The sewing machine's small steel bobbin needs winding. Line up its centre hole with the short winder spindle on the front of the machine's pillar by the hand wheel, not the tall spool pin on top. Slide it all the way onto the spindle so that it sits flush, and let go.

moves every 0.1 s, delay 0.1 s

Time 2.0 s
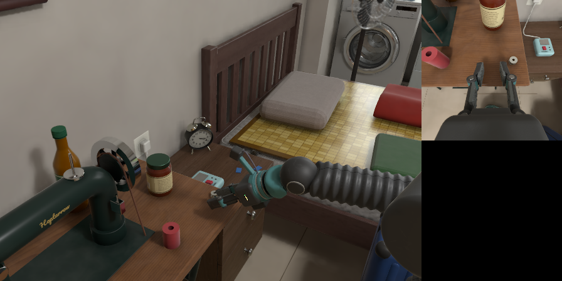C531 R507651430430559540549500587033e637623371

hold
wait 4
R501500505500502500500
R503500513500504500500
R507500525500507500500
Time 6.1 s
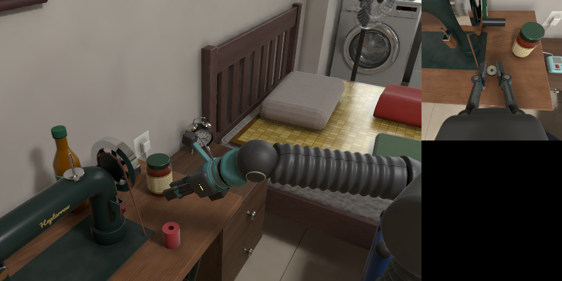C531 R478631412427559534542499591019e615616385

R467475466500492501500
R467478475499492501500
R469481485499492501500
R476487495500494501500
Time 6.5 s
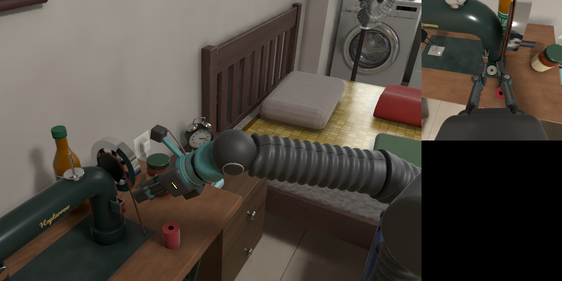C531 R464622401423559525531500595019e601615386

R484493501
R493497503500498500500
R498500502500499500500
hold
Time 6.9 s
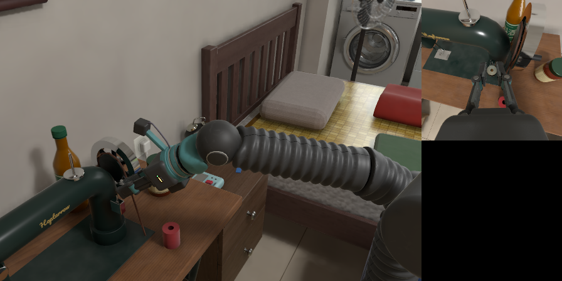C531 R460620402422559523528500596019e597615386

R500500500
hold
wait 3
R496500501
R491500503
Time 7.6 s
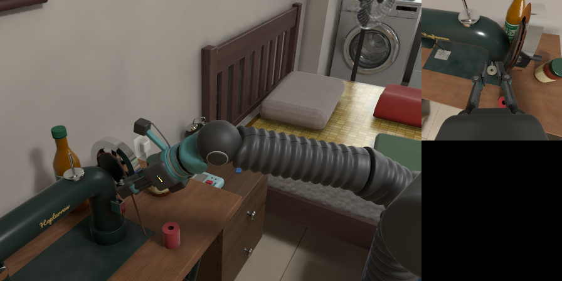C531 R459620402422559523528500596019e596615386

R488502504
R488502504
R489503503
R493502502
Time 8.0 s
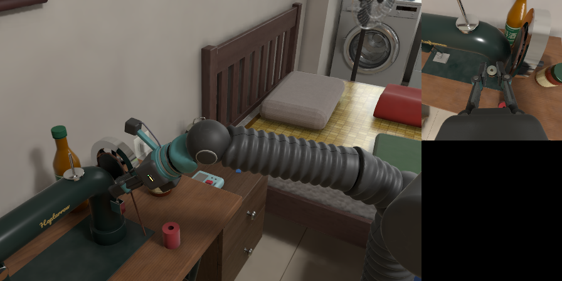C531 R454621404423559523528500596019e591615387

R497502501
R498503501
R499505500
R500505500
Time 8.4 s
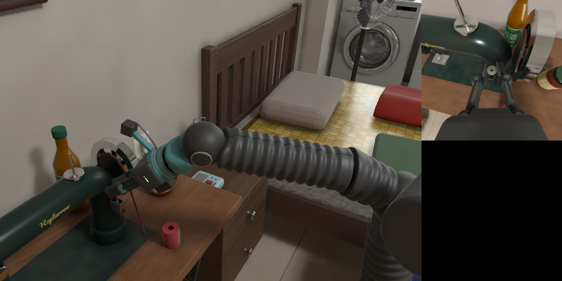C531 R453622404422559523528500596019e591615387

R500507500
R499510500
R499512500
R498512500
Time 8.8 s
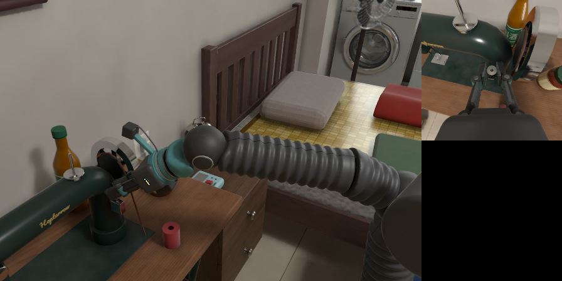C531 R453624404422558523528500596019e592615387

hold
hold
R498507500
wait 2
R498508500499500498500
R498510500
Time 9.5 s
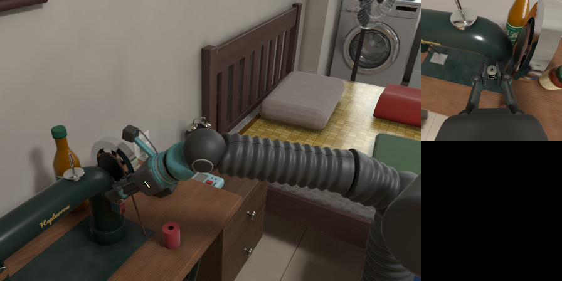C531 R453625404422558523528500596019e592615387

R498511500
R498512500500500498500
R498511500
R497511500499500497500
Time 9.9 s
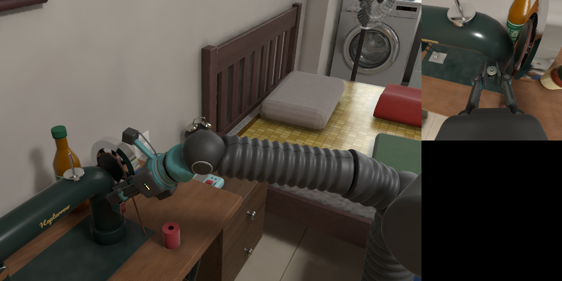C531 R453627404422558523528500596019e592615387

R497513500
R496515500
hold
hold
R497512500
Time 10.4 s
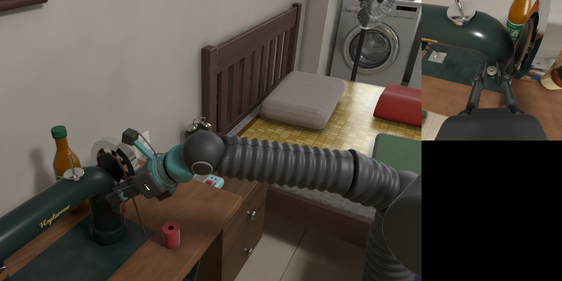C531 R453627404422559523528500596019e592615387

R498508500499500498500
R499505500499500499500
R500502500
R500501500500500500500
R500499500
hold
hold
R500500500
R500502500500500500511
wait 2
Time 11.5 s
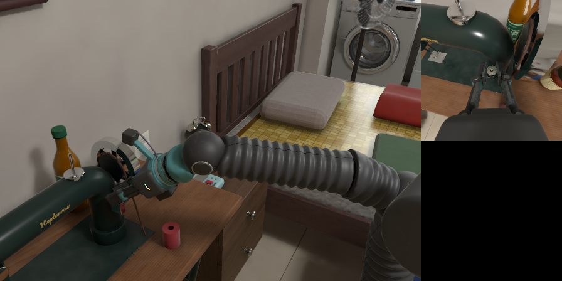C531 R453627404422559523528500596019e592615387

hold
hold
hold
R501500500
R504498499
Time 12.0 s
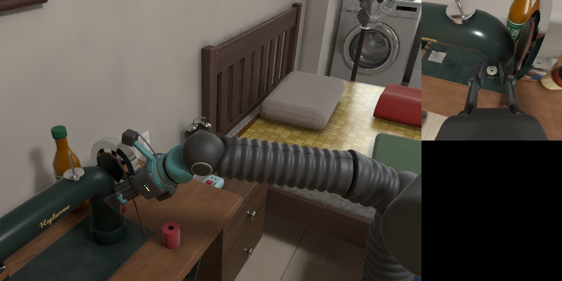C531 R453627404422559523528499596030e592615387

R509496498
R515493495499500500503
R520491493499500500512
R523488491
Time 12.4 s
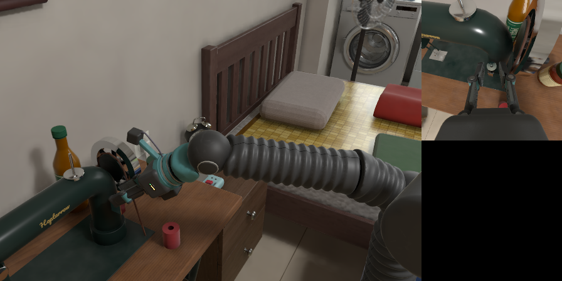C531 R458625402422559522528500596030e597615386

R524485489500500499525
R525484488
R524484488500500500506
R518487491
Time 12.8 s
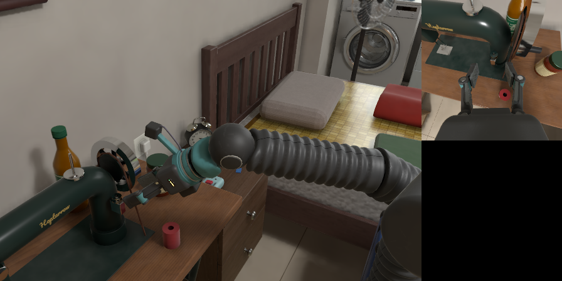C531 R468619398423559522528500596057e606615387

R511492494
R505497497
hold
hold
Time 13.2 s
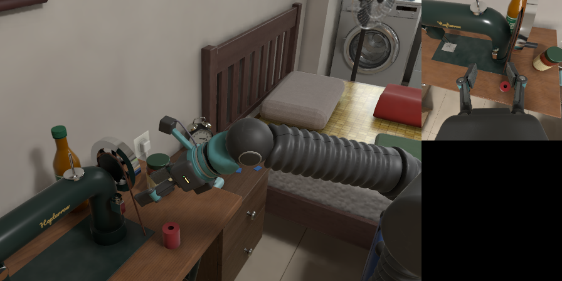C531 R472616395422559522528500596060e608615387

hold
hold
hold
hold
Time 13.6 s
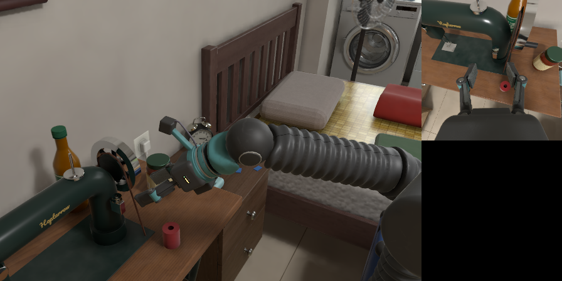C531 R472616395422559522528500596060e608615387

hold
hold
hold
hold
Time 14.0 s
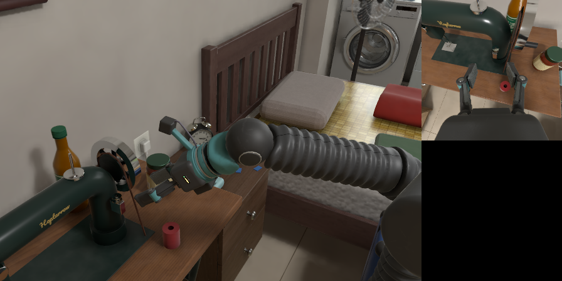C531 R472616395422559522528500596060e608615387

done
